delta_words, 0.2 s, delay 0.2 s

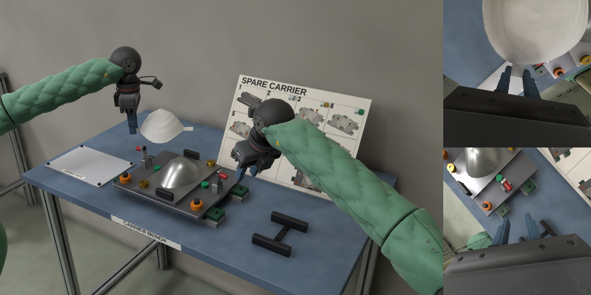R 57 569 914, -24 89 40, 88 2 48, 32. L -276 581 1201, 0 100 0, 5 0 -100, 25. Base. Camera 726, 0 48 88, 100 1 0

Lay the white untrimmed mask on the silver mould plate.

R left 6 down 6 away 22 tipaway 1 ccw 12 L right 35 up 19 near 42 cw 18 close 6 B500500500
